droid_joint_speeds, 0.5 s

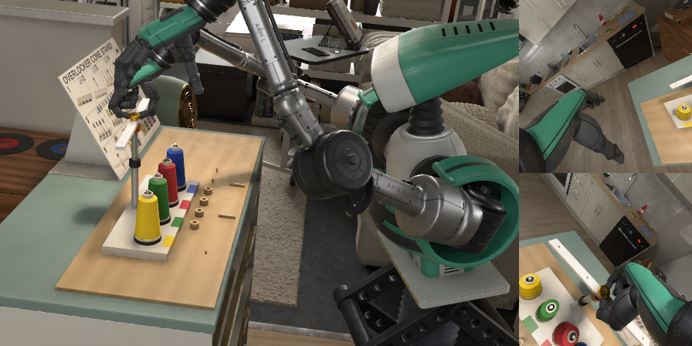R joints 109 45 -70 81 74 -84 29, 636 -229 1104, 0 1 -100, 100 10 0, 7, tips 17 31 107, 18 62 107, 7 44 71, -10 42 64, -22 40 58. L joints 120 12 -40 58 47 -115 28, 584 120 1296, 0 0 -100, -100 0 0, 96, tips 15 12 123, 21 -106 124, 4 -106 125, -13 -107 122, -28 -104 102. Torso joints 196. Base. Camera 602 1126 1627, -17 -89 -43, -99 15 8

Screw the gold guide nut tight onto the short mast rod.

[0.00, 0.00, 0.00, 0.00, 0.00, 0.00, 0.00, 0.88, -0.023, -0.003, -0.001, 0.020, 0.004, 0.000, 0.000, 0.000, 0.000, 0.000, 0.000, 0.000, 0.000, 0.000, 0.000, 0.00, 0.00, 0.00, 0.00, 0.00, 0.00, 0.00, 0.00, 0.000, 0.000, 0.000, 0.000, 0.000, 0.000, 0.000, 0.000, 0.000, 0.000, 0.000, 0.000, 0.000, 0.000, 0.000, 0.000, 0.000, 0.000, 0.000]
